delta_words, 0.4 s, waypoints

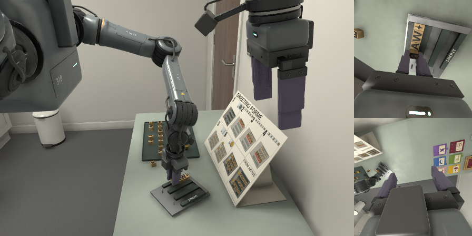R 143 165 365, 15 99 0, 5 -1 -100, 94. L -29 646 777, -8 99 11, 58 14 -80, 21. Base. Camera 697, -1 45 89, 100 2 0

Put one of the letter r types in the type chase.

R near 1 L right 1 down 8 near 1 tipnear 2 tipright 1 close 9 B500500500
